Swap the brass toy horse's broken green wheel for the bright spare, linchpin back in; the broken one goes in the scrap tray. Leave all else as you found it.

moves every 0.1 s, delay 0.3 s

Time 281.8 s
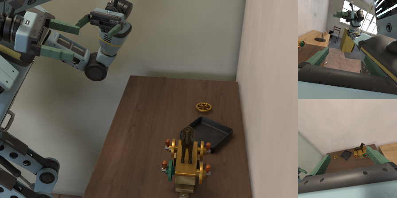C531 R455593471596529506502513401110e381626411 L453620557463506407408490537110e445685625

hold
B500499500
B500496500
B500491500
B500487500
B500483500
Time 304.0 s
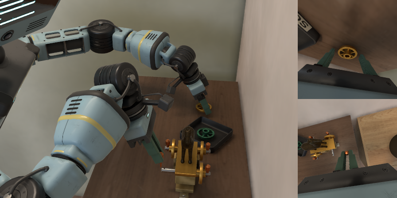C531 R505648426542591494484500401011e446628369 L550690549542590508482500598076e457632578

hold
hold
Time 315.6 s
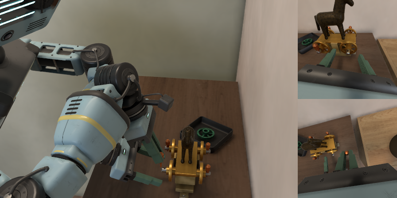C531 R505648426542591494484500401011e446628369 L507677449591541498486527405069e460633525

R503511520 L502493550492499502500
R505515530 L504491552492499502500
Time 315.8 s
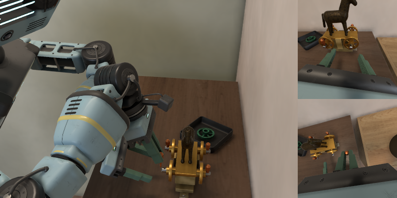C531 R505648426542591494484500401011e446628369 L500676453591541497486525404069e461631528

R505520535 L504492552492500502500
R505521535501499500500 L505492551492500501500e492495561
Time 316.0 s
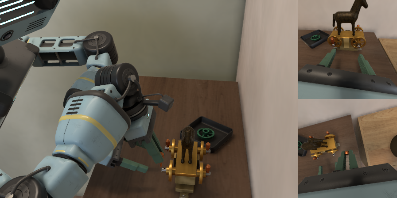C531 R505649428542591494484500401011e447628370 L498674462591541495486520403069e462626537

R504522529 L504492546493499501500e489495554
R503521520 L503494537494499501500e488498544
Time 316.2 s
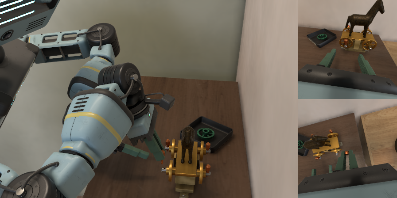C531 R506652434542591494484500401011e450629374 L499672474591542493486513402069e462625550

R502518512 L502496524496500500500e490497530
R501515505 L501499510e496500512
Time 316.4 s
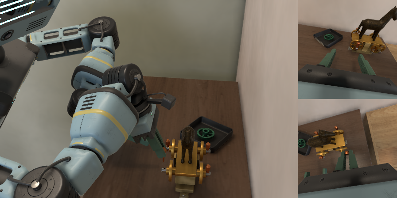C531 R508657442542591494485500401011e454631380 L500670485590542490486507401069e461624564

R500509501e500501500 Le499500502
Re500500500
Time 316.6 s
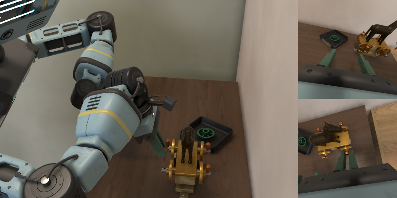C531 R508661447542591494485501401011e455633383 L501669494590542488486502401069e458623574

hold
L500499501
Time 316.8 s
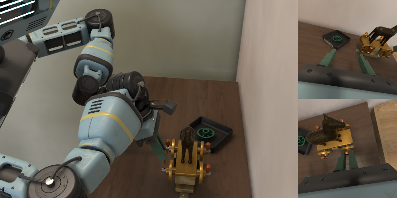C531 R509665448542591494485501401011e456635383 L501668496590542487486501401069e457623577

hold
R500502500 L500500500
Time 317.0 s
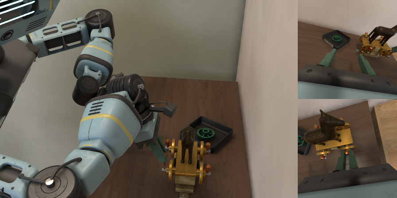C531 R509666448542591494485501401011e456635383 L501669496590542487486501401069e457623577

R500504500501500499500
R499505500
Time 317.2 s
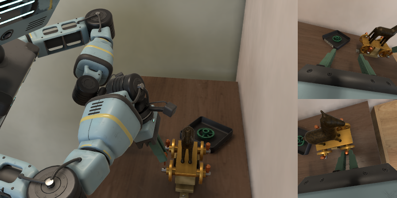C531 R509666448542591495485501401011e456635383 L501668496590542488486501401069e457623577

R500504500501500500500
R500504500
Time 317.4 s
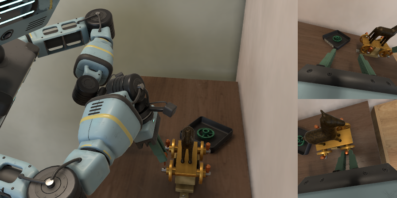C531 R509666448542591495485501401011e456635383 L501668496590542488486501401069e457623577

R500505500
R500505500
